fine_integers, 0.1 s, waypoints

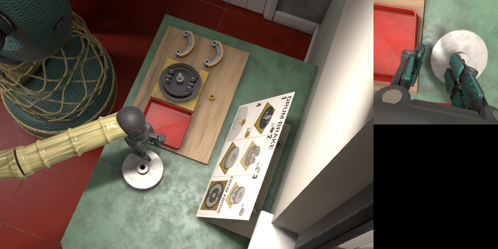R 744 -233 95, 16 5 -99, 4 -100 -4, 46. Camera 1114 -612 1766, -17 29 -94, 85 53 1
74440,-23271,9538,-30866,-580,-2431,4643

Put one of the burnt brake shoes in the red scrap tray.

71681,-13216,11538,-30292,-1096,-4179,3687
